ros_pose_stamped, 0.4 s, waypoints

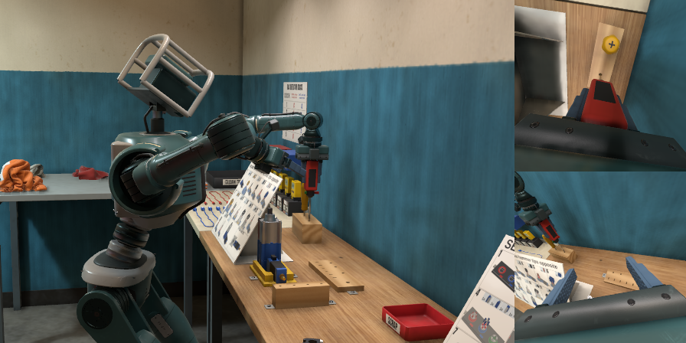R 402 37 310, 63 62 -47, 70 -71 1, 90. L 471 453 221, -1 0 -100, 98 20 -1, 42. Base. Camera 433 -1677 548, -7 99 -14, 100 7 2
right_pose: {position: {x: 0.4016, y: 0.0371, z: 0.3097}, orientation: {x: -0.792, y: -0.326, z: -0.479, w: 0.193}}
right_gripper: {position: 0.0900}
left_pose: {position: {x: 0.4710, y: 0.4525, z: 0.2213}, orientation: {x: -0.631, y: -0.776, z: 0.001, w: 0.004}}
left_gripper: {position: 0.0418}
base: {forward: 0.0000, left: 0.0000, turn_left: 0.000}

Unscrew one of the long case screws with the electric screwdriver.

right_pose: {position: {x: 0.4014, y: 0.0370, z: 0.3097}, orientation: {x: -0.792, y: -0.326, z: -0.479, w: 0.193}}
left_pose: {position: {x: 0.4644, y: 0.3832, z: 0.2610}, orientation: {x: -0.700, y: -0.714, z: 0.000, w: 0.004}}
left_gripper: {position: 0.0318}
base: {forward: 0.0000, left: -0.0002, turn_left: 0.000}
